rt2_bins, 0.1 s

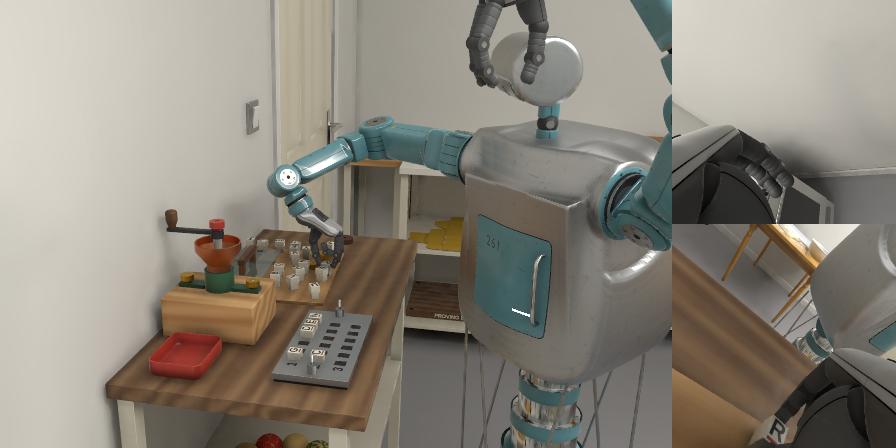R 288 -465 892, 0 0 -100, -68 74 0, 10, tips 15 29 124, 15 64 125, 7 43 73. L 451 300 1406, 0 0 -100, -100 0 0, 45, tips 15 -17 124, 21 -77 125, 4 -77 125. Base. Camera 985 899 1471, -45 -84 -30, -89 47 1

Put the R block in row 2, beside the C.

0 128 128 128 128 128 128 255 128 129 127 128 127 128 128 128 128 128 128 128 128 128 128 136 128 128 128 128 128 128 128 128 128 128 128 128
